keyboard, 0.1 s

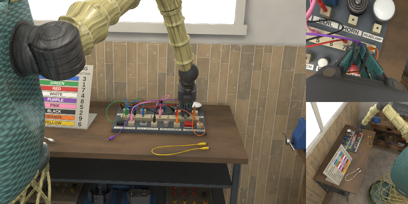R 163 696 1765, 2 92 40, 100 0 -5, 11. Base. Camera 775, 1 35 94, 100 -2 0

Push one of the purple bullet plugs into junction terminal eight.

> f3 x11
